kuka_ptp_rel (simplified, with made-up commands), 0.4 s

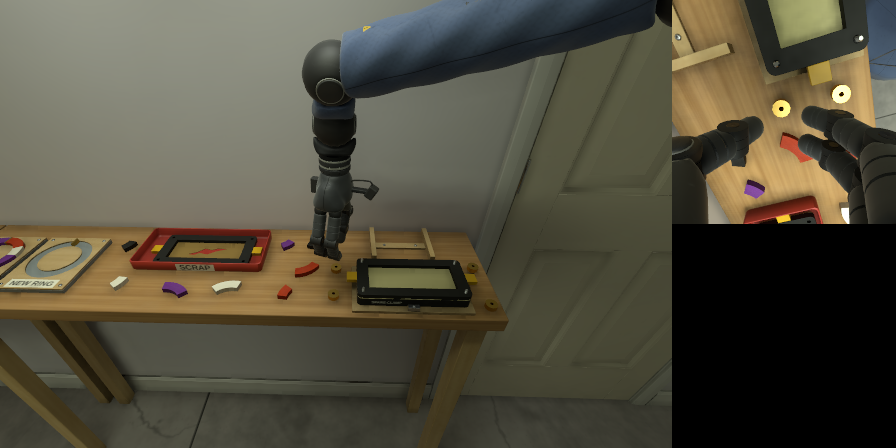R joints 120 17 -113 106 -69 24 17, 701 22 966, -1 0 -100, -94 34 1, 35, tips 0 -31 176, 15 26 178, -15 25 177. Torso joints 581. Base. Head 2 35. Camera 145 0 1413, 82 3 -58, 3 -100 0

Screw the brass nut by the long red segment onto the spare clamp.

PTP_REL {A1 -2.13, A2 -0.51, A3 -1.52, A4 0.43, A5 1.85, A6 -2.86, A7 1.11}
GRIP(34.2)
SET_thumb({thumb_x 0.0, thumb_y -1.3, thumb_z 1.4})
SET_index({index_x 0.0, index_y 2.0, index_z 0.3})
SET_middle({middle_x 0.0, middle_y 1.9, middle_z 0.2})
SET_torso({t1 0.8})
